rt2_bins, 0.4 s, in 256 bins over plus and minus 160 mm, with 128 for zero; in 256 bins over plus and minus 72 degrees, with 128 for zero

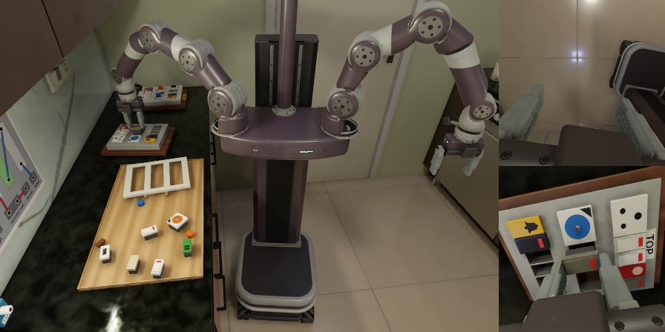R -144 -624 96, 0 1 -100, 4 -100 0, 44. L 179 525 138, 0 0 -100, 0 -100 0, 94. Base. Camera 1007 -50 770, -79 -6 -61, -6 100 -2

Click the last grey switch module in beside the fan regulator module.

0 130 128 128 128 128 128 161 128 128 128 128 128 128 0 128 128 128
